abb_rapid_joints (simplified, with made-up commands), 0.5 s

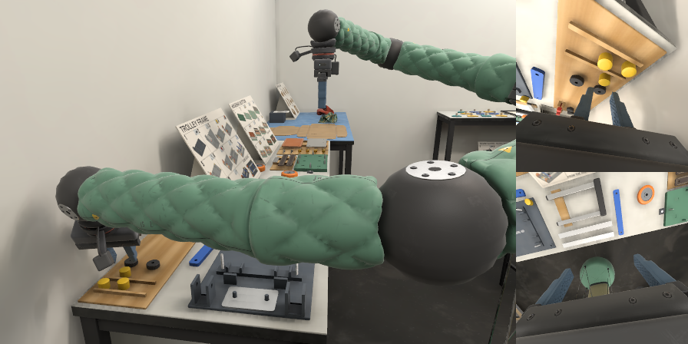R joints 108 53 -91 117 -74 98 -116, 665 -227 1106, 0 0 -100, 0 -100 0, 110. L joints 82 35 -85 55 112 -69 -61, 1053 279 852, 14 -51 -85, 96 26 0, 31. Torso joints 586. Base. Camera 645 860 1218, 19 -94 -29, -98 -19 -3
T_ROB_R: MoveAbsJ [108.2,53.5,-90.6,116.6,-74.4,97.5,-115.9], v10, fine, tool0;
T_ROB_R: g_MoveTo 110.0;
T_ROB_L: MoveAbsJ [82.0,34.7,-84.9,54.6,112.0,-68.7,-61.1], v10, fine, tool0;
T_ROB_L: g_MoveTo 30.7;
Set_torso [585.6];
Set_base [0.0,0.0,0.0];

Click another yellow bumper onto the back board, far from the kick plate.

T_ROB_L: MoveAbsJ [80.3,34.0,-84.4,53.6,111.4,-67.8,-62.1], v60, fine, tool0;
